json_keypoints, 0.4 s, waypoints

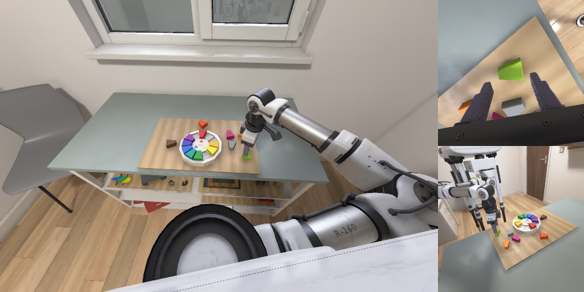R 595 -197 69, 0 0 -100, -79 62 0, 58. Camera 244 -12 554, 61 -10 -79, -16 -99 0
{"arm": {"points": [594.0, -197.7, 189.0, 625.3, -221.4, 69.0, 563.7, -173.1, 68.9]}}

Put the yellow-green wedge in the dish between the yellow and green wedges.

{"arm": {"points": [590.3, -200.9, 156.9, 620.8, -225.7, 37.0, 560.9, -175.3, 36.9]}}
